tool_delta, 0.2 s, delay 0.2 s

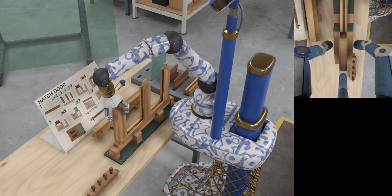R -138 1061 1208, 16 95 26, 43 16 -89, 50, tips 0 -33 147, 29 16 146, -28 16 147. Base. Camera 1286, 0 63 78, 100 0 0

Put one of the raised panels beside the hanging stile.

R505497481500500500506t500497500i502502500m497502500
